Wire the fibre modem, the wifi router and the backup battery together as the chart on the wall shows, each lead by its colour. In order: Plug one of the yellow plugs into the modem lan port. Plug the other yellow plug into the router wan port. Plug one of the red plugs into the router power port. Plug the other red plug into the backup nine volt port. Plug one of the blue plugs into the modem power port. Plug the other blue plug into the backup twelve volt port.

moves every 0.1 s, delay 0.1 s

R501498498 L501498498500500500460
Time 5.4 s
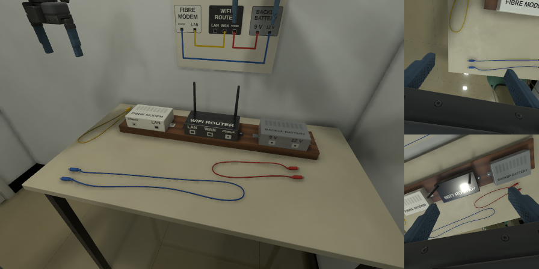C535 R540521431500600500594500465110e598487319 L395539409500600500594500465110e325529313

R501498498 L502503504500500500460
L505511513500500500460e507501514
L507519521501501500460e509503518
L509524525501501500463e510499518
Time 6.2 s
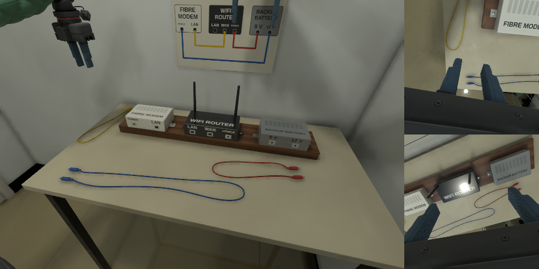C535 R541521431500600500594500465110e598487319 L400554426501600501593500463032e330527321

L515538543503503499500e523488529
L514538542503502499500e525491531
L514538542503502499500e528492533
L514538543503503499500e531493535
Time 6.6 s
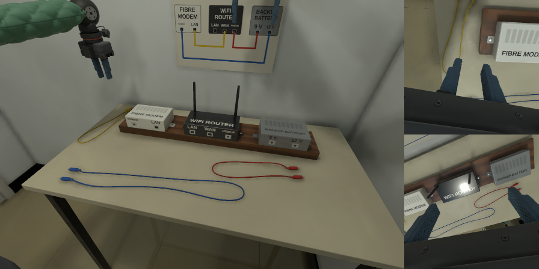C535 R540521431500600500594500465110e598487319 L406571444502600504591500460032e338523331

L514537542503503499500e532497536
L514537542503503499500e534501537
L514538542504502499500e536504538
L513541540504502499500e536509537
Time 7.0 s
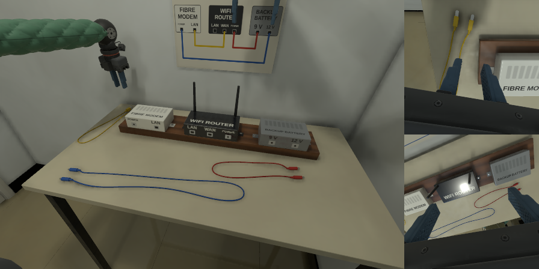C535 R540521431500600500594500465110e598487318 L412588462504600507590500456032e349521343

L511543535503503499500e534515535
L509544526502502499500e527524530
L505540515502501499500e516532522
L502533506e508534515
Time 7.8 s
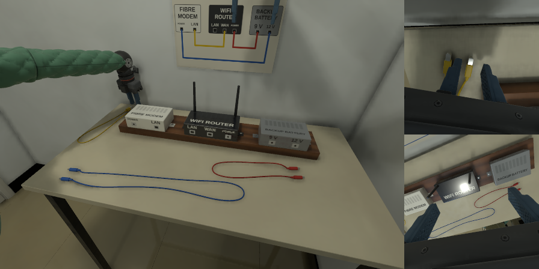C535 R540521431500600500594500465110e598486318 L416617476506599510588500453032e361535357

hold
hold
hold
hold
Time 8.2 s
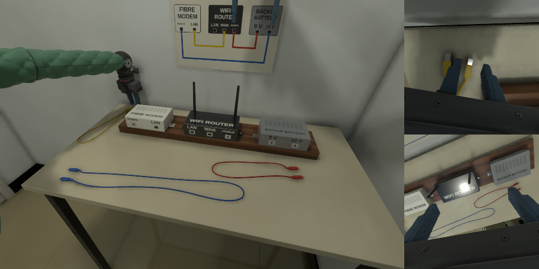C535 R540521431500600500594500465110e598487318 L416617476506599510588500453032e360536357

L500496497
L500495497
hold
hold
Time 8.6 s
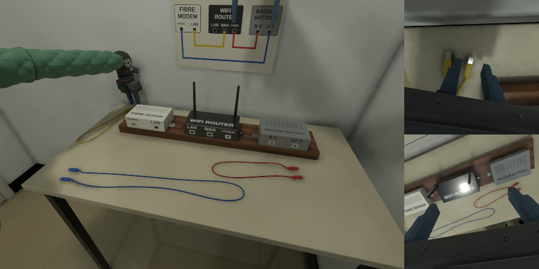C535 R540521431500600500594500465110e598487318 L416616476506599510588500453032e360536356

hold
L502508502501498500500
L503518505501497500500
L502520504
L501513501500499500500
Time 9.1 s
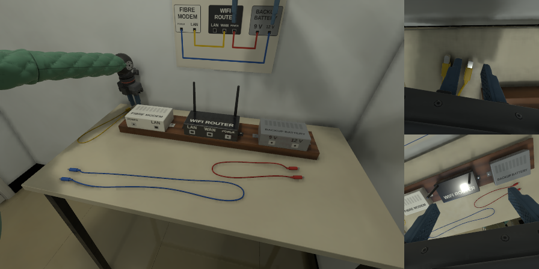C535 R540521431500600500594500465110e597487318 L416620477506599511589500455032e361537358

L500506499
hold
hold
L501497498501500500468
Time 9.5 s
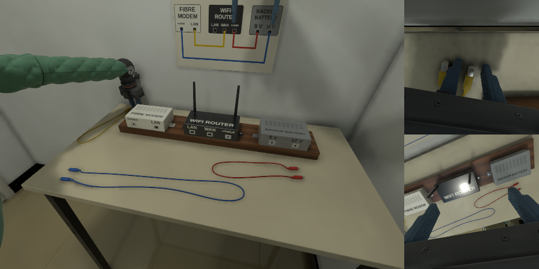C535 R540521431500600500594500465110e598486318 L417625478505599511590500456032e362539358

hold
hold
L500498499
hold
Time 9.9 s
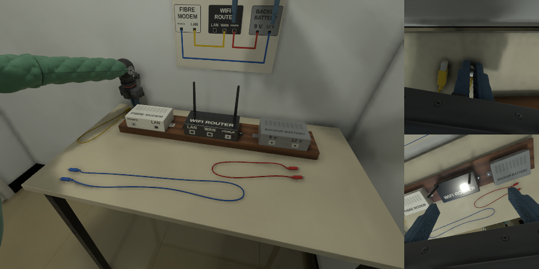C535 R540521431500600500594500465110e597487318 L417624478506599512590500456007e361539358

hold
hold
hold
R490505493501500501460 L500485499
R478513486501500503460 L500471498500499500500e507493504
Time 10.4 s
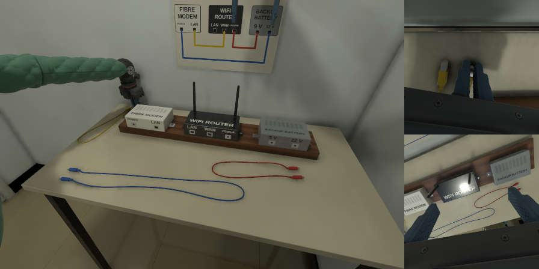C535 R540521431500600500594500465110e597487318 L417624478505599512590500456007e361539358

R464521478503499507460 L500453495e504488501
R454526474504498512460 L500444490499498499500e501485498
R449529472505498515463 L499446477498497496500e489489488
R447530472505498517500 L496456462497497494500e478495480
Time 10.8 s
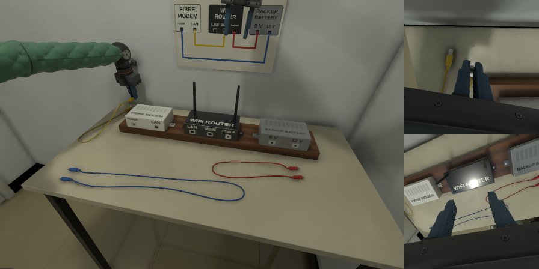C535 R523531422488599504594512467041e603488317 L416605475507599511591499458007e359533355

R444531472505498518500 L492473448496497492500e467507471
R445529472505498517500 L492487441495496491500e463514465
R445531471505498516500 L492496436495496489500e462519462
R446530471505498516500 L494497436495496488500
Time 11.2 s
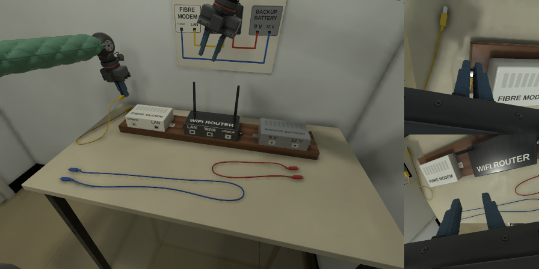C535 R500544412466593511589536471033e611496318 L413596454517598507592486463007e344534342

R448530472504498515500 L494498436494496487500
R448530472504497514500e495528516 L494498436494497486500
R448529472504497513500e490525516 L493498437494497486500
R448530471503498513500e487525517 L494497436495496485500
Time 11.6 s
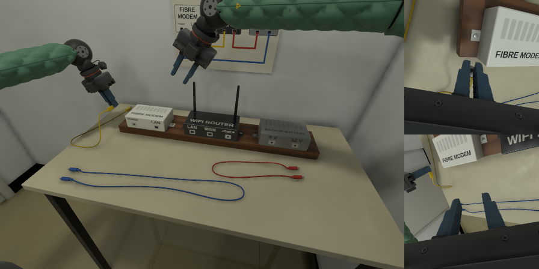C535 R478557401447584515581555477033e614505321 L410595429535594502589467469007e327546322

R448530471503498511500e482524518 L499497436494496483500
R448530471502498510500e476522519 L506496438494497482500
R448532475502498508500e470520520 L524495447495497482500
R451534480502498507500e465519520 L540494460495497482500
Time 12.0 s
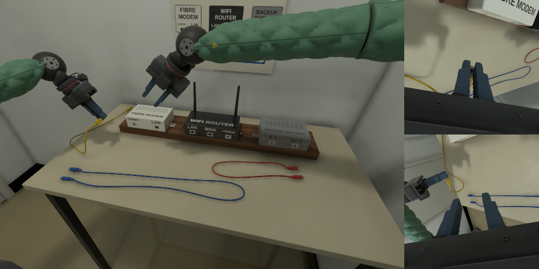C535 R457570390435574517572567481033e608511327 L411594404556583498581445477007e316562299

R457533487e463518519 L548494474496497485500
R466529495e465516516 L545496486497498489500
R475521500500500501500e471514513 L536496494
R483516500 L525497497499500497500
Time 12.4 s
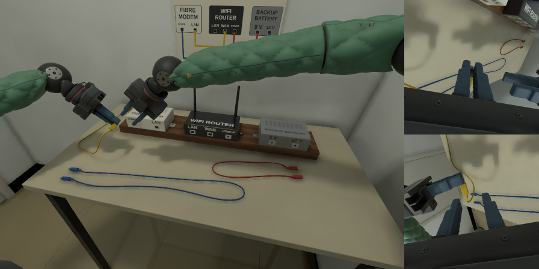C535 R439584386432571517569570483033e595516334 L429592394570571496570430483007e315565295

R492507499 L514497498
R497501499
hold
hold
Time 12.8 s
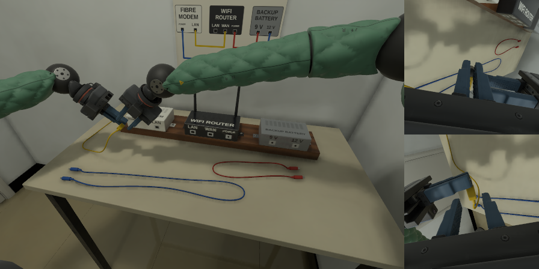C535 R436587387431571516569571483033e590517336 L434592394571570496569429484007e316563298

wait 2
R501498498 L501499499
R502497498
R502497498
L501498499
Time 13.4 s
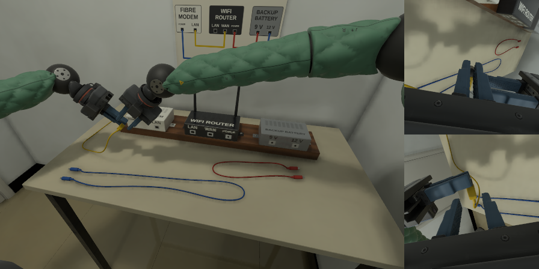C535 R436587386431571516569571483033e590517336 L434592394571570496569429484007e316563298

hold
hold
R493507501500499500500
R487514503
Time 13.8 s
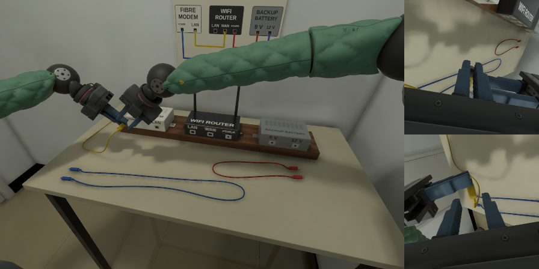C535 R436587387431571516569571483033e590517335 L434592394571570496569429484007e316563298

R486515503500499500500
R490510502
R495505499
hold
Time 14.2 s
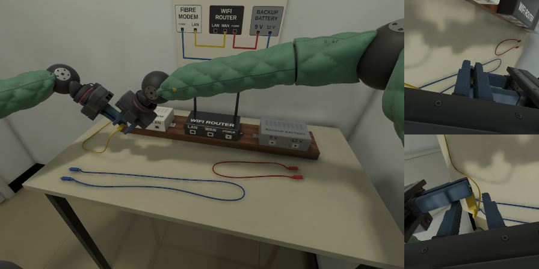C535 R431593388431571515569571484033e585522338 L434592394571570496569429484007e316563298

hold
R501498499500500500466
hold
hold
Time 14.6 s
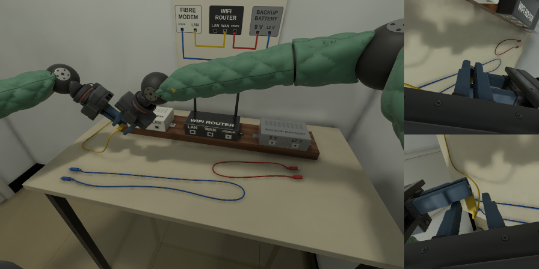C535 R431593388431571515569571484025e585522338 L434592394571570496569429484007e316563298

hold
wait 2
L501498498501499500515
hold
L500498499500500500500
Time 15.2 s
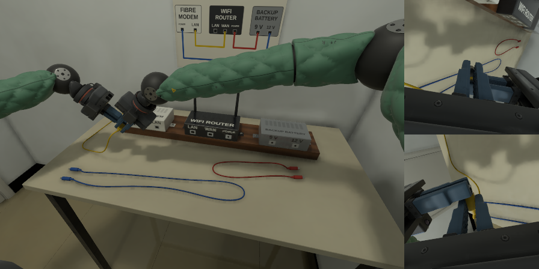C535 R431593388431571515569571484013e585522338 L434592394571570496569429484008e316563298

L500498499
L496494499500500501510
L487486499
R504500502 L475482501501500508500
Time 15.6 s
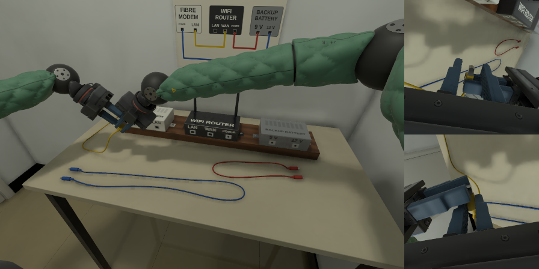C535 R431593388431571515569571484013e585522338 L433592394571570496569429484032e316563298

R511504507 L464484503501500522500
R520511514499500494500 L458491506500499533500
R528518519497500484500 L455498509500498538500
R528520520495501475500e470489503 L457504509501498536500
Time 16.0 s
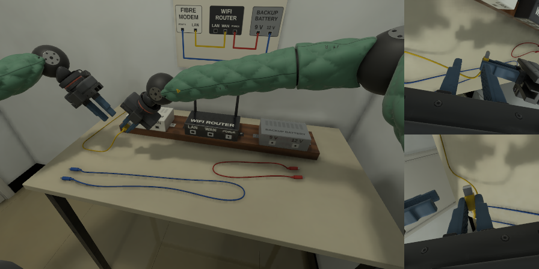C535 R435596392433573515571568484013e587525339 L420587396550586498585450484032e317561299

R524518517494501470500e454481503 L462506508501498532500
R520515515494500468500e443482503 L469505506501499524500
R519515514493500467500 L477504505501500517500
R517514514494501471500 L485503503500500510500
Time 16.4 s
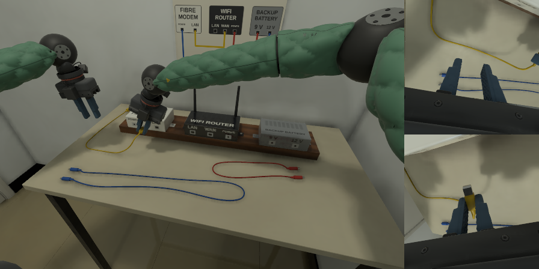C535 R445605399466594507591535479013e573518339 L403589400509600500599491486032e319556305

R514513514496501477500
R511512514498500486500
R507510512499500494500
R504507509
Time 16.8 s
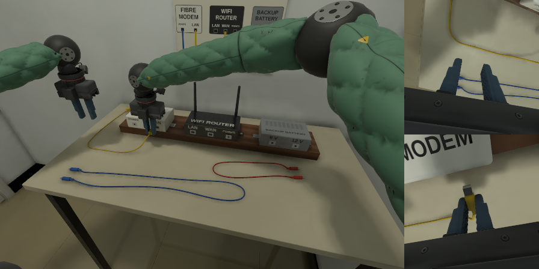C535 R452611406498600500597502477013e555517339 L400591401500600500599500486032e320556306

hold
R500499500
hold
hold
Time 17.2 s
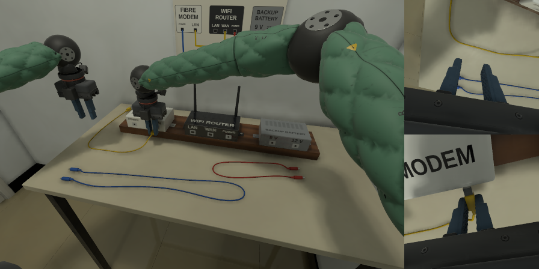C535 R452613408500600500597500477013e554519340 L400591401500600500599500486032e319556306

hold
hold
R501498500
R502498502
R502498504
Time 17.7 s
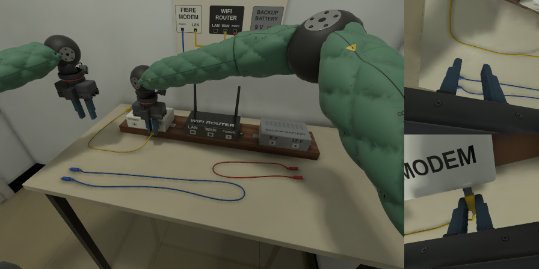C535 R452613409500600500597500477013e553519340 L400591401500600500599500486032e319556306

R502499504
R501499504
R501498504
R502498504
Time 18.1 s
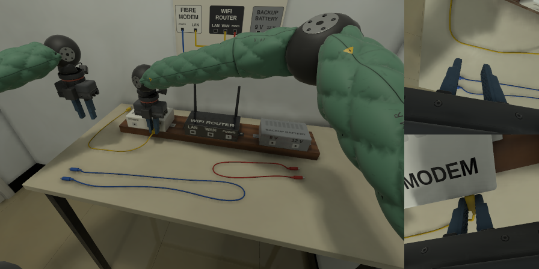C535 R453613411500600500597500477013e553520340 L400591401500600500599500486032e319556306

R503497505
R503497505
R503498506501500499500
R503498506
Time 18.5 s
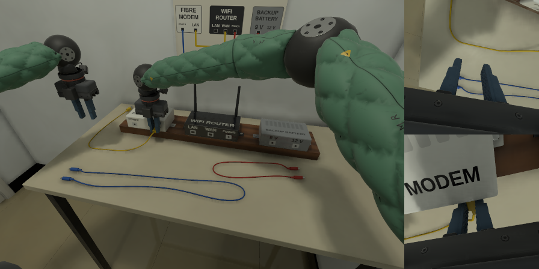C535 R453614413499600499597500477013e553522341 L400590401500600500599500486032e320556306

R503498507
R503498509
R503497508
hold
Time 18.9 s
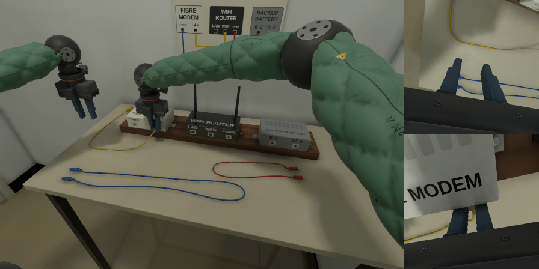C535 R454614414500600498597499477013e552523342 L400591402500600500599500486032e320556307

R501498499501500500500
hold
hold
R501498499501500500500
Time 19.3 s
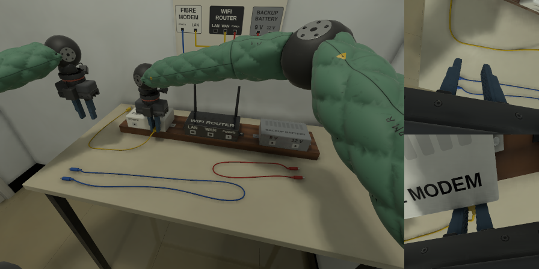C535 R453614414500600498597499477013e552523341 L400591402500600500599500486032e320555306

hold
hold
R502498499501500500500
R501498498
hold
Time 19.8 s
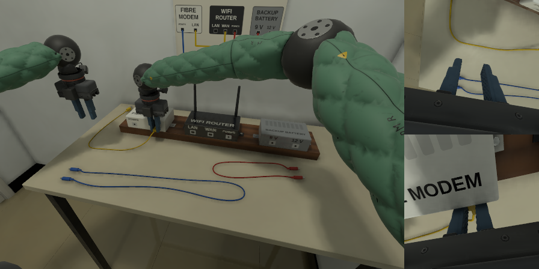C535 R454614414500600499597500477013e552522341 L400591401500600500599500486032e320556306

hold
R501497498500500500519
hold
hold
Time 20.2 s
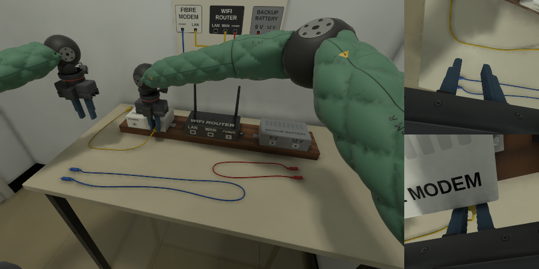C535 R454613414500600500597500477025e552522341 L400591401500600500599500486032e320556306

hold
hold
hold
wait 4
R500487493 L502500510
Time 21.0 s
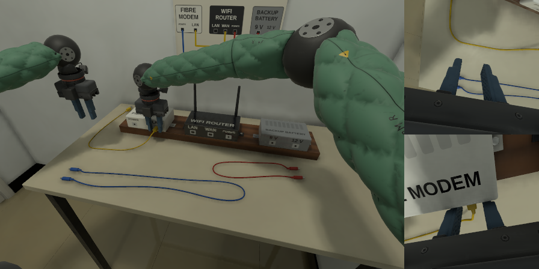C535 R454613414500600499597500477032e552522341 L400591401500600500599500486032e319556306

R502475486 L503502524501501500500
R512464476 L505503540502504500500
R524462467 L505505551503506500500
R535466462e538469488 L506505555503507500500
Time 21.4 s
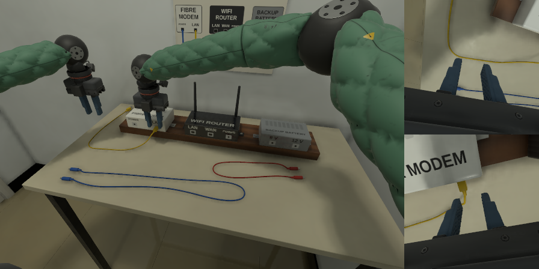C535 R457603407500600500597500477032e557515339 L401592413500600501598500482032e323552312

R541472460e542470486 L506506558503507499500
R539480464500500500500 L506505557504507499500
R533484470 L505506557504507499500e529483540
R524489478 L505506556504508499500e531486540
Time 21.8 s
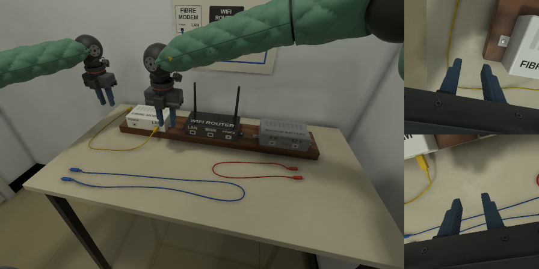C535 R471593392500600501597500477032e575500332 L403596438502600504596499472032e331545328

R518491484 L505505558504508499500e534487541
R510495490 L506507558504507499500e536491540
L506507556504507499500e538495540
L505514554504507500500e540501540
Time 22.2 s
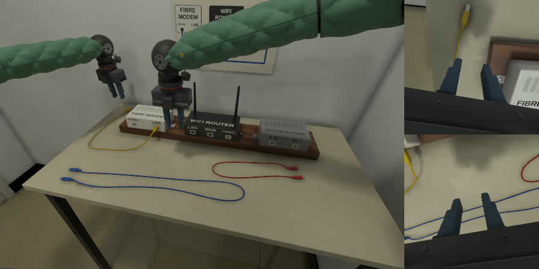C535 R477590386500600500597500477032e584496328 L406599462505600508593499462032e344539342

R501498499 L505520548504507500500e539506538
L504528536504505499500e531510529
L502530519
L500526507502501500500
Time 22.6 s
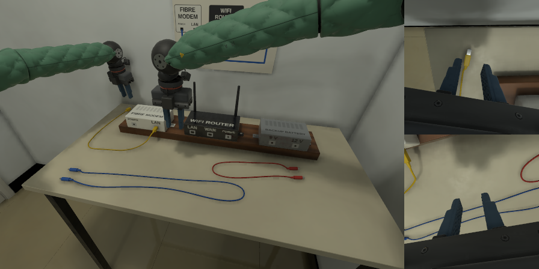C535 R477591386500600500597500477032e584496327 L407609480507599511589499454032e357540354

L500519501
L500509499
L501502498
hold
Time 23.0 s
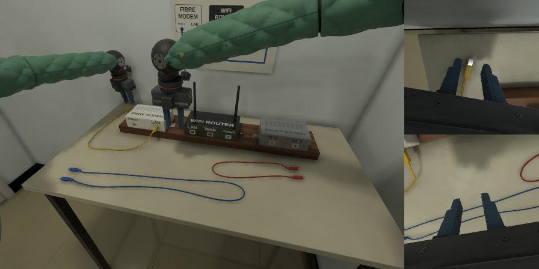C535 R477590386500600500597500477032e584496327 L408617481507599512589500454032e358543356

hold
hold
L500498499
L499498499
L499497498
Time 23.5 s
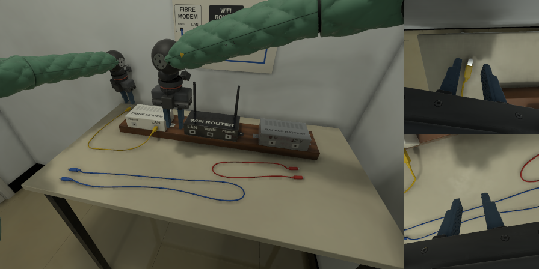C535 R477590386500600500597500477032e584496328 L408617481507599512589500454032e358543356

hold
hold
hold
L502508502500499500500
L503518505500497500500
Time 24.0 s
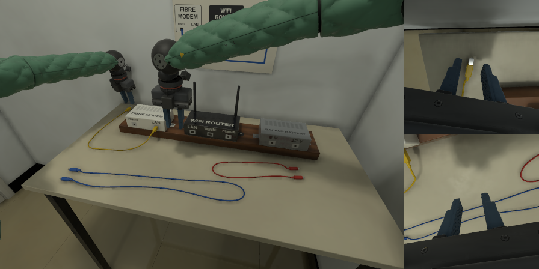C535 R477590386500600500597500477032e584496328 L407616481507599512589500454032e358543356

L502520504
L501513501
L501505498
Le509502507
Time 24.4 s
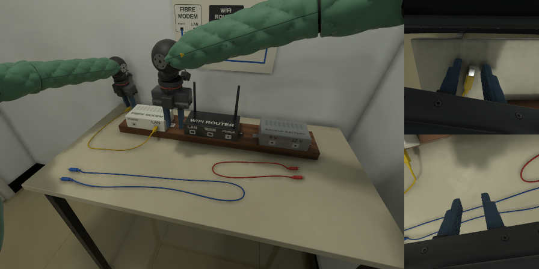C535 R477591386500600500597500477032e584496327 L408624483506599512590500456032e360546358

hold
L501497499500500500468
hold
hold
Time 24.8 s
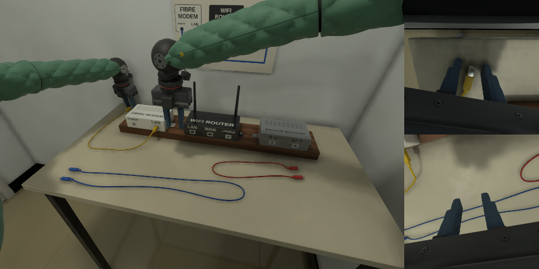C535 R477590386500600500597500477032e584496328 L408624483506599513590500456032e360545358

hold
hold
hold
hold
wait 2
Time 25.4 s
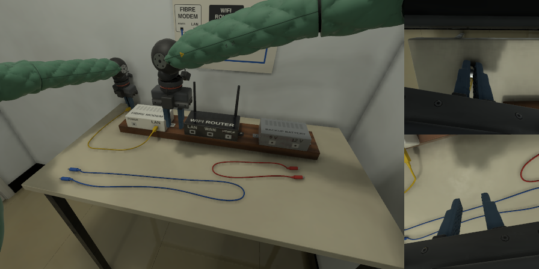C535 R477590386500600500597500477032e584496327 L408624483506599512590500456007e360545358

hold
hold
L501497498
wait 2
L501498499
R500498498500500500503 L501496499
R498496497501500502500 L501484499
R495494496501500504500 L500469498
R493492496502500508500 L500452495500499500500e504488502
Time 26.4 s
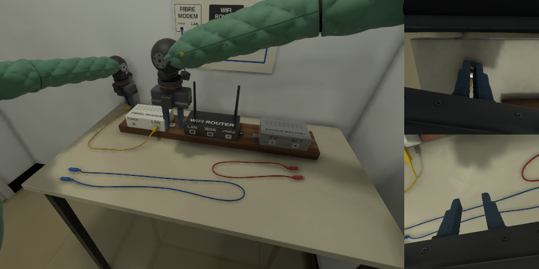C535 R477590385498600501597502477035e584496327 L408621483507599513590500456007e360545358

R491492496502500511500 L500443489499498499500e500483497
R491492496503500512500 L498445473498498497500
R490493496503500512500 L496457456497497495500
R489493496503500512500 L493475443497497494500
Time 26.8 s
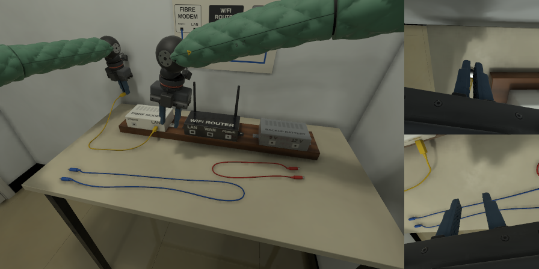C535 R473587384484599504596517477035e590498327 L407600475509599512591497459007e355538353

R489492497503500513500 L493488436496497492500e462512462
R491493497503500513500 L494497434496497491500e463514459
R491493497502500513500 L495499433495497490500
R490492496502500513500 L495499432495497489500
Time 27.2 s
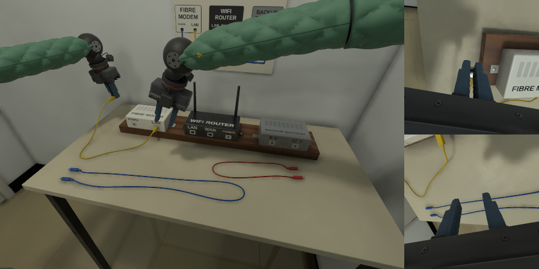C535 R468585384466594508591535479035e598502327 L405596450519598508592485463007e338542335

R488492496503500512500e509516504 L495498432495497488500
R488493496503500512500e508516504 L495498431495497487500
R487493496503500513500 L497498432494497487500
R486495497503500513500 L506498434494497486500
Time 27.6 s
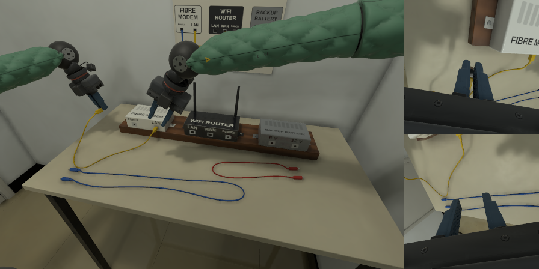C535 R463582383451586512584551480035e604507327 L402595423535594504590468469007e323553313

R486496498503500512500 L518497438495497485500
R484498498503500512500 L537496448495497484500
R483500498503500512500 L553495460495497484500e497508489
R483504500502500509500 L563495474495497484500e502502506
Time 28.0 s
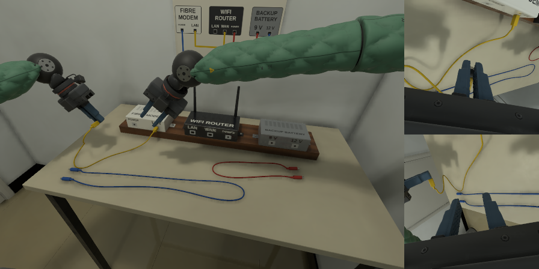C535 R456582383436576515574565483035e608514329 L412594400553585500582448476007e315561295

R484508501501500505500 L564495482495497483500
R486509501 L559495487496497486500
R489508500500500501500 L550496490498498490500
R493506499 L538496493
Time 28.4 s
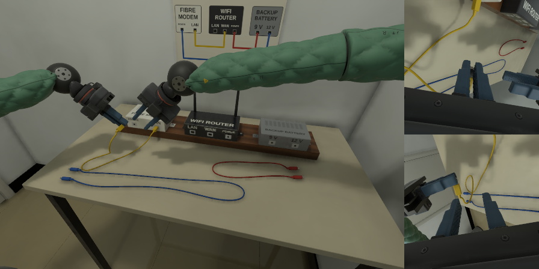C535 R450585383432571516569570484035e604519331 L436593393569573497571432483007e316561298

R496504499 L527498496
R498501499 L515498497500500499500
hold
L501498499
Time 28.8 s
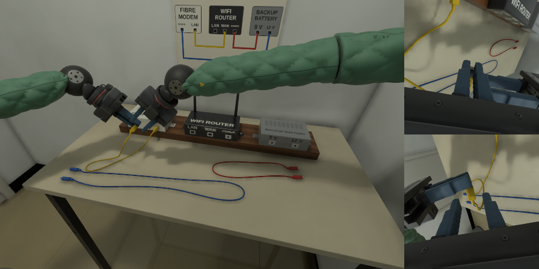C535 R448587384431571516569570483035e602520332 L446592391571570497569430483007e318558303

hold
L501499499
hold
L501499499
L501499499
